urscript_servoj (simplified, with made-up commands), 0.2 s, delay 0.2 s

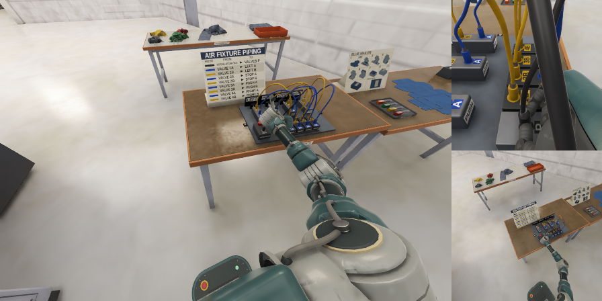R joints 34 43 -22 65 -5 -80 130, 609 -575 921, 53 -30 -79, -43 -90 5, 2, tips 16 34 106, 18 59 109, 6 45 63, -10 42 56, -20 38 54. Torso joints 768. Base. Head -23 50. Camera 122 -34 1484, 59 -24 -77, -39 -92 0
servoj([0.5962, 0.7434, -0.3831, 1.1374, -0.0943, -1.3889, 2.2641])
rq_move(249)
set_thumb([0.016, 0.034, 0.106])
set_index([0.018, 0.059, 0.109])
set_middle([0.006, 0.045, 0.063])
set_ring([-0.010, 0.042, 0.056])
set_little([-0.020, 0.038, 0.054])
set_torso([0.768])
set_base([0.000, 0.000, 0.0000])
set_head([-0.3982, 0.8805])

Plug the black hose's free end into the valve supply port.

servoj([0.5788, 0.7328, -0.3787, 1.1182, -0.1071, -1.3466, 2.3033])
rq_move(255)
set_thumb([0.021, 0.058, 0.090])
set_index([0.023, 0.034, 0.090])
set_head([-0.3969, 0.8781])
